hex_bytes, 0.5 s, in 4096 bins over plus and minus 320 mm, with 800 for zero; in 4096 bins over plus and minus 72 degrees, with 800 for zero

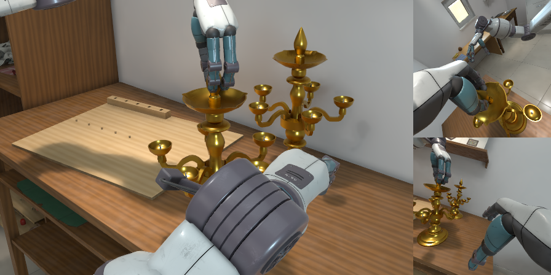R 95 386 565, 3 86 52, 65 -41 64, 119, tips 21 -14 152, 30 130 154, 6 130 155. L 8 294 894, 1 100 -2, -36 2 93, 25, tips 21 -34 153, 34 -80 155, 9 -79 155. Base. Camera 664, -1 42 91, 100 3 0

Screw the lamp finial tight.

8008008008008008000008008008008008008008008008007FE7FE8057F781CC98EF28077F27FD7FA8087F97FC8167FC800800800
